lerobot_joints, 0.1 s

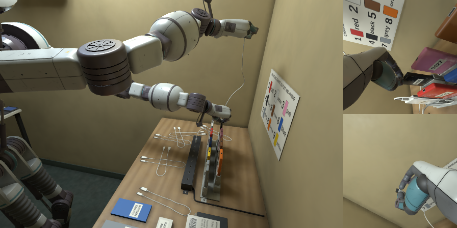R joints 105 12 -77 64 25 -51 141, 1030 107 665, 68 68 -27, 71 -70 0, 2, tips 24 41 133, 27 71 136, 9 56 79. L joints 74 14 -60 58 -4 -65 27, 996 152 207, 30 61 -74, -95 20 -22, 0, tips 20 -50 152, 26 -70 155, 8 -56 78. Torso joints 542. Base. Camera 611 -797 718, 9 89 -44, 100 -10 2
{"right_j1.pos": 105.3, "right_j2.pos": 12.3, "right_j3.pos": -76.9, "right_j4.pos": 63.8, "right_j5.pos": 25.0, "right_j6.pos": -50.8, "right_j7.pos": 141.5, "right_grip.pos": 2, "right_thumb_x.pos": 23.6, "right_thumb_y.pos": 40.9, "right_thumb_z.pos": 133.4, "right_index_x.pos": 26.9, "right_index_y.pos": 71.3, "right_index_z.pos": 136.1, "right_middle_x.pos": 8.8, "right_middle_y.pos": 56.1, "right_middle_z.pos": 78.5, "left_j1.pos": 73.9, "left_j2.pos": 13.6, "left_j3.pos": -60.2, "left_j4.pos": 57.9, "left_j5.pos": -3.9, "left_j6.pos": -65.0, "left_j7.pos": 27.5, "left_grip.pos": 0, "left_thumb_x.pos": 19.6, "left_thumb_y.pos": -50.3, "left_thumb_z.pos": 151.5, "left_index_x.pos": 26.1, "left_index_y.pos": -70.2, "left_index_z.pos": 155.5, "left_middle_x.pos": 8.5, "left_middle_y.pos": -56.0, "left_middle_z.pos": 78.3, "t1.pos": 542.4, "forward.pos": 0.0, "left.pos": 0.0, "turn_left.pos": 0.0}

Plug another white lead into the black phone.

{"right_j1.pos": 105.6, "right_j2.pos": 12.1, "right_j3.pos": -76.8, "right_j4.pos": 63.4, "right_j5.pos": 25.1, "right_j6.pos": -50.7, "right_j7.pos": 141.2, "right_grip.pos": 0, "right_thumb_x.pos": 25.0, "right_thumb_y.pos": 49.8, "right_thumb_z.pos": 129.4, "right_index_x.pos": 28.0, "right_index_y.pos": 63.7, "right_index_z.pos": 132.2, "right_middle_x.pos": 8.8, "right_middle_y.pos": 56.2, "right_middle_z.pos": 78.5, "left_j1.pos": 73.9, "left_j2.pos": 13.6, "left_j3.pos": -60.3, "left_j4.pos": 57.1, "left_j5.pos": -3.6, "left_j6.pos": -64.5, "left_j7.pos": 27.3, "left_grip.pos": 0, "left_thumb_x.pos": 23.6, "left_thumb_y.pos": -66.3, "left_thumb_z.pos": 145.5, "left_index_x.pos": 28.3, "left_index_y.pos": -47.6, "left_index_z.pos": 146.6, "left_middle_x.pos": 8.4, "left_middle_y.pos": -56.0, "left_middle_z.pos": 78.2, "t1.pos": 541.3, "forward.pos": 0.0, "left.pos": -0.1, "turn_left.pos": 0.0}
